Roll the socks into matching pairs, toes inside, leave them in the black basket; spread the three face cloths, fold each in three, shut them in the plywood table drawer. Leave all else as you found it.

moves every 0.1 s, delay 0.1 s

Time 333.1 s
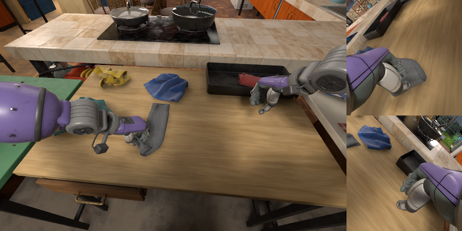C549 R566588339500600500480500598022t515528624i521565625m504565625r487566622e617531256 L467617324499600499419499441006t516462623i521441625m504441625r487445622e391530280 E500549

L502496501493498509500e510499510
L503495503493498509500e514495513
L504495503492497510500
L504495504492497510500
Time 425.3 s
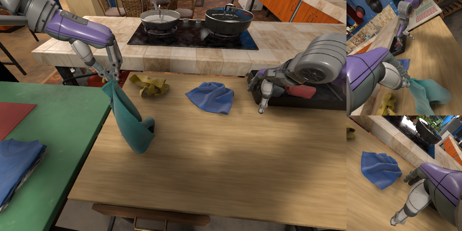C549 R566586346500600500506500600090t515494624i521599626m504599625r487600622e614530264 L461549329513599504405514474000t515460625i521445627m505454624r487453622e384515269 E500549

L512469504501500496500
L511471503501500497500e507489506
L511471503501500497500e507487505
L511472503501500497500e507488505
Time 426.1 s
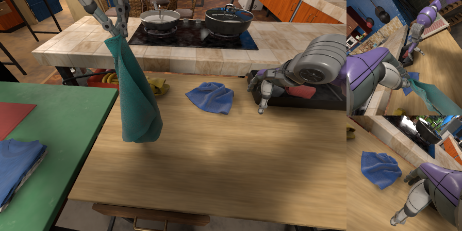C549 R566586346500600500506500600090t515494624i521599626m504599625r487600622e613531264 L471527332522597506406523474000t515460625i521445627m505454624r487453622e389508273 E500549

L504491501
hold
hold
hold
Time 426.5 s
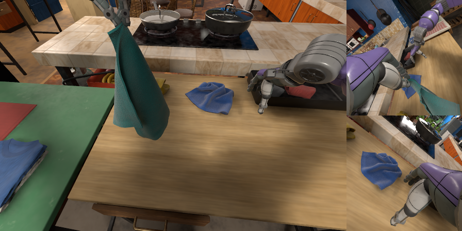C549 R566586346500600500506500600090t515494624i521599626m504599625r487600622e613531264 L472523332523597506406524474000t515460625i521445627m505454624r487453622e391506274 E500549

hold
hold
hold
hold
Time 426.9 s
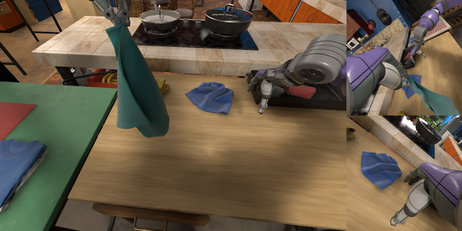C549 R566586346500600500506500600090t515494624i521599626m504599625r487600622e614531264 L472523332524597506406524474000t515460625i521445627m505454624r487453622e391506274 E500549

hold
hold
hold
hold
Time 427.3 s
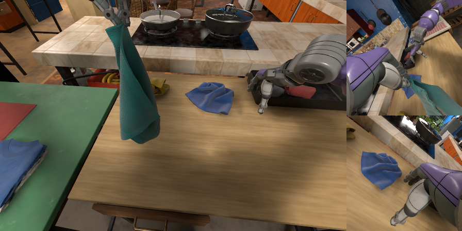C549 R566586346500600500506500600090t515494624i521599626m504599625r487600622e614531264 L472523332524597506406524474000t515460625i521445627m505454624r487453622e391506274 E500549

hold
hold
hold
hold
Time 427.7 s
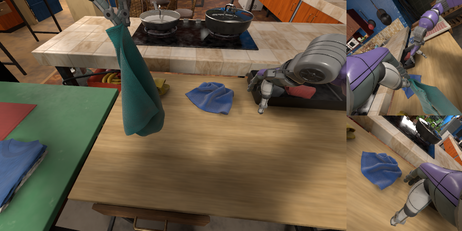C549 R566586346500600500506500600090t515494624i521599626m504599625r487600622e614531264 L472523332524597506406524474000t515460625i521445627m505454624r487453622e391506274 E500549

hold
hold
hold
hold
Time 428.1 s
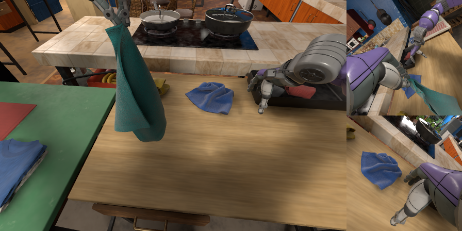C549 R566586346500600500506500600090t515494624i521599626m504599625r487600622e614531264 L472523332524597506406524474000t515460625i521445627m505454624r487453622e391506274 E500549

hold
hold
hold
hold
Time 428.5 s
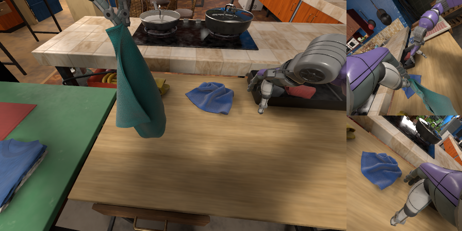C549 R566586346500600500506500600090t515494624i521599626m504599625r487600622e614531264 L472523332524597506406524474000t515460625i521445627m505454624r487453622e391506274 E500549

hold
hold
hold
hold
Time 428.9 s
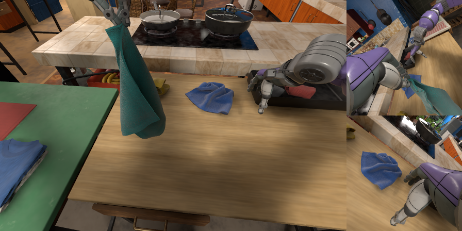C549 R566586346500600500506500600090t515494624i521599626m504599625r487600622e614531264 L472523332524597506406524474000t515460625i521445627m505454624r487453622e391506274 E500549

hold
hold
hold
hold
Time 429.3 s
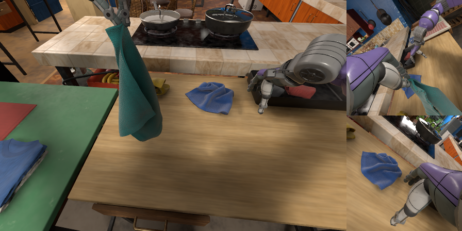C549 R566586346500600500506500600090t515494624i521599626m504599625r487600622e614531264 L472523332524597506406524474000t515460625i521445627m505454624r487453622e391506274 E500549

hold
hold
hold
hold
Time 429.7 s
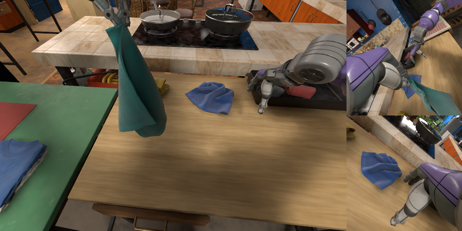C549 R566586346500600500506500600090t515494624i521599626m504599625r487600622e614531264 L472523332524597506406524474000t515460625i521445627m505454624r487453622e391506274 E500549

hold
hold
hold
hold
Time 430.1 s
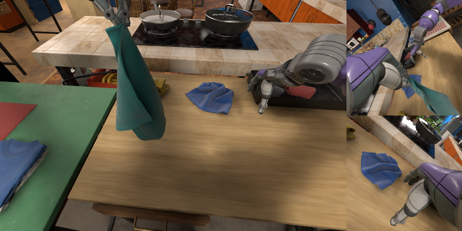C549 R566586346500600500506500600090t515494624i521599626m504599625r487600622e614531264 L472523332524597506406524474000t515460625i521445627m505454624r487453622e391506274 E500549

hold
hold
hold
hold
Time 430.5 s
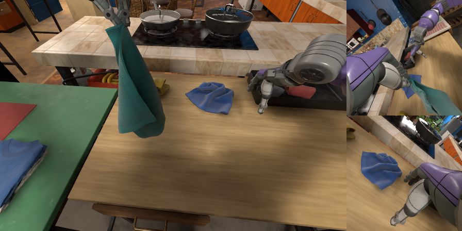C549 R566586346500600500506500600090t515494624i521599626m504599625r487600622e614531264 L472523332524597506406524474000t515460625i521445627m505454624r487453622e391506274 E500549

hold
hold
hold
hold
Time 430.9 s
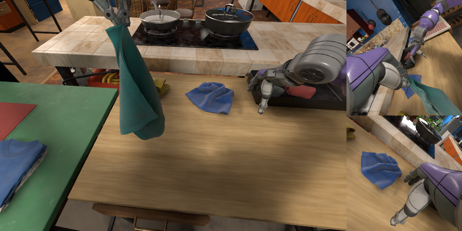C549 R566586346500600500506500600090t515494624i521599626m504599625r487600622e614531264 L472523332524597506406524474000t515460625i521445627m505454624r487453622e391506274 E500549

hold
hold
hold
hold
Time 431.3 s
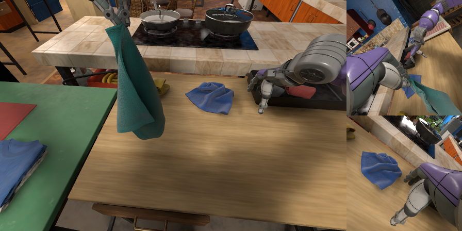C549 R566586346500600500506500600090t515494624i521599626m504599625r487600622e614531264 L472523332524597506406524474000t515460625i521445627m505454624r487453622e391506274 E500549

hold
hold
hold
hold
